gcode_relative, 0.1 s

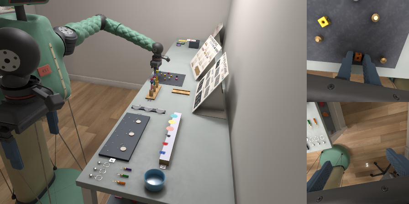R 508 -537 1192, 0 0 -100, 0 -100 0, 110. L 520 692 883, 0 0 -100, -13 -99 0, 21. Base. Camera 834 -859 1526, -18 86 -48, 97 23 4

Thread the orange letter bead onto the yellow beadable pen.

T2 G91 G1 X-0.4 Y0.6 Z-1.5
